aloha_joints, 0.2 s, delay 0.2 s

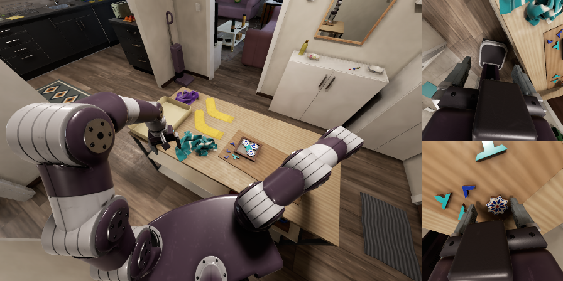R joints 75 60 16 78 2 25 -71, 178 -619 58, 1 1 -100, -10 -99 -1, 78. L joints -20 17 9 106 0 48 20, 409 62 333, 0 0 -100, 0 -100 0, 94. Torso joints 770. Base. Camera 11 -25 876, 57 -17 -81, -29 -96 0
[-0.343, 0.293, 0.157, 1.856, 0.002, 0.837, 0.341, 1.00, 1.310, 1.056, 0.283, 1.370, 0.033, 0.436, -1.236, 0.83, 0.770, 0.000, 0.000, 0.000]

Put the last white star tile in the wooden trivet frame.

[-0.343, 0.292, 0.157, 1.857, 0.001, 0.836, 0.342, 1.00, 1.351, 1.095, 0.277, 1.331, 0.003, 0.440, -1.277, 0.83, 0.770, 0.000, 0.000, 0.000]
